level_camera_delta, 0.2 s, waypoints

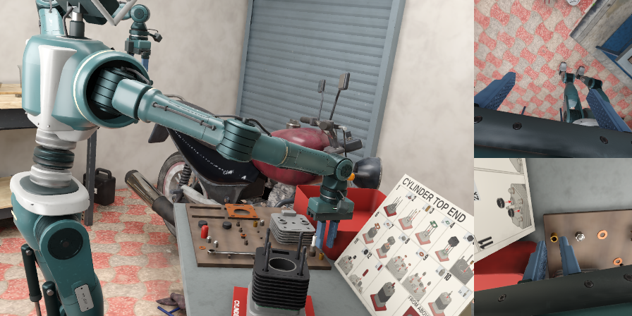R 294 531 1228, 0 100 0, -94 0 -34, 21. L -335 220 1822, 0 100 0, 57 0 -82, 110. Base. Camera 592, 3 26 97, 99 -12 0

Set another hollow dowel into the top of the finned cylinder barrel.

R500499499500500500500 L500500500
